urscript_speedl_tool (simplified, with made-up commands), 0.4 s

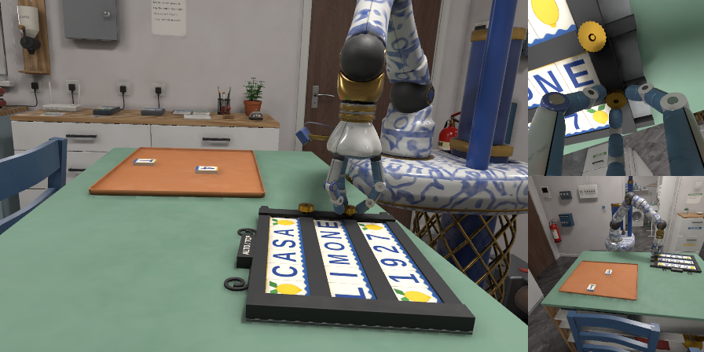R 159 218 696, 0 100 1, 76 0 65, 27, tips 0 -22 146, 19 11 146, -19 10 146. Base. Camera 259, 1 24 97, 100 -4 0

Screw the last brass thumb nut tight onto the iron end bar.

speedl(in_tool([0.001, 0.000, -0.001, 0.00, 0.00, -0.04]), a=5)
rq_move(199)
set_thumb([0.000, 0.000, 0.000])
set_index([0.000, 0.000, 0.000])
set_middle([0.000, 0.000, 0.000])
set_base([0.000, 0.000, 0.000])
